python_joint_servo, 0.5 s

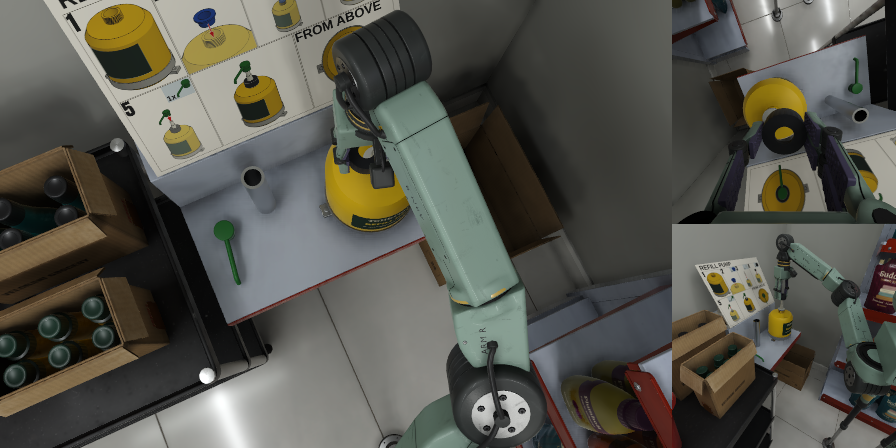R joints 72 118 -75 62 -70 116 -157, 670 -334 292, -1 0 -100, 42 91 0, 50. Torso joints 574. Base. Camera 488 -169 1005, 17 -11 -98, -53 -85 0
arm.servo_j([1.262, 2.066, -1.306, 1.074, -1.226, 2.020, -2.746])
arm.gripper.move(0.050)
torso.move(0.574)
base.move(0.000, 0.000, 0.000)

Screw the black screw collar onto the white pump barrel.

arm.servo_j([1.284, 2.019, -1.359, 1.085, -1.255, 1.951, -2.855])
arm.gripper.move(0.039)
